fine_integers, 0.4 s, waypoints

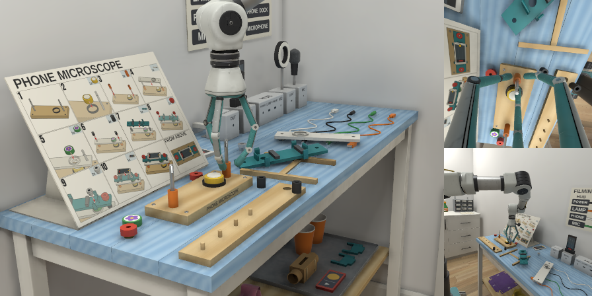R 543 -118 53, 0 0 -100, -94 34 0, 31, tips 0 -22 199, 19 11 200, -19 11 199. Base. Camera -41 847 412, 50 -82 -28, -85 -52 -3
54334,-11804,5344,-18002,25696,-35,3055,0,-2177,19950,1876,1052,19960,-1889,1077,19920,0,0,0

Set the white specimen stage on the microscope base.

54079,-14123,13943,-18363,25512,17,3473,0,-2496,19950,2177,1253,19960,-2189,1278,19920,3,3,1
